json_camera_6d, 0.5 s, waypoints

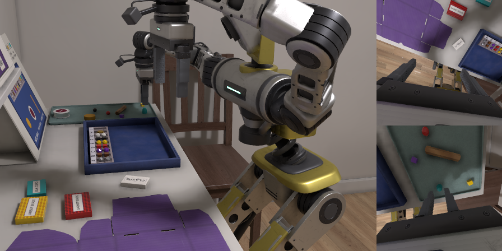R -155 -90 1485, -3 94 33, -23 -32 92, 26. L -36 -83 829, -2 94 33, -40 -31 86, 110. Base. Camera 456, 2 -94 -33
{"right": {"position": [-0.155, -0.090, 1.485], "rotation": [-0.972, 0.051, -0.229, -0.233, -0.325, 0.917], "gripper": 0.026}, "left": {"position": [-0.036, -0.083, 0.829], "rotation": [-0.916, 0.110, -0.385, -0.400, -0.309, 0.863], "gripper": 0.110}, "base": [0.000, 0.000, 0.000]}

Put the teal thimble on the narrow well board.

{"right": {"position": [-0.155, -0.064, 1.493], "rotation": [-0.972, 0.052, -0.227, -0.232, -0.327, 0.916], "gripper": 0.026}, "left": {"position": [-0.036, -0.083, 0.828], "rotation": [-0.916, 0.110, -0.385, -0.400, -0.309, 0.863], "gripper": 0.110}, "base": [0.000, 0.000, 0.000]}
